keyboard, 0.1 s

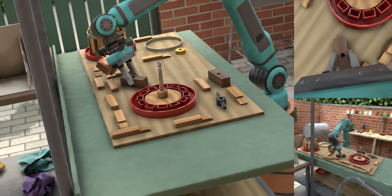R -132 672 1630, 38 90 -22, -50 0 -87, 34. Base. Camera 711, -5 42 91, 99 12 0

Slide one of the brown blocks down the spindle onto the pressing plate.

> d2 r19 s5 e1 j1 x33
